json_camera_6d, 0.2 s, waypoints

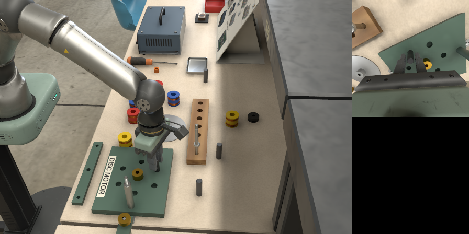R -54 122 1006, 4 77 64, -43 59 -68, 23. Camera 782, -4 -77 -64
{"arm": {"position": [-0.054, 0.122, 1.006], "rotation": [0.902, 0.247, -0.353, -0.429, 0.589, -0.684], "gripper": 0.023}}

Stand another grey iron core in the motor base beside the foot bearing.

{"arm": {"position": [-0.054, 0.120, 1.004], "rotation": [0.902, 0.246, -0.354, -0.429, 0.589, -0.685], "gripper": 0.030}}
